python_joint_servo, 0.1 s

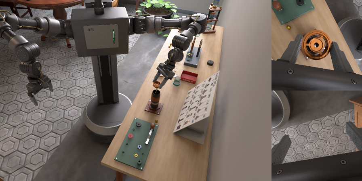R joints -47 136 40 119 -61 17 100, 458 -357 962, 0 0 -100, 83 -56 0, 110. L joints 120 71 -121 127 -52 13 -102, 433 318 951, 17 -48 -86, -94 -33 0, 55. Torso joints 680. Base. Camera 1275 6 1764, -70 14 -70, 17 98 3
right.servo_j([-0.827, 2.373, 0.698, 2.077, -1.061, 0.303, 1.751])
right.gripper.move(0.110)
left.servo_j([2.088, 1.239, -2.109, 2.218, -0.915, 0.231, -1.775])
left.gripper.move(0.055)
torso.move(0.680)
base.move(0.000, 0.000, 0.000)

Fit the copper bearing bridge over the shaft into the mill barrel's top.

right.servo_j([-0.826, 2.372, 0.698, 2.077, -1.061, 0.301, 1.751])
left.servo_j([2.082, 1.239, -2.113, 2.215, -0.918, 0.226, -1.782])
left.gripper.move(0.050)
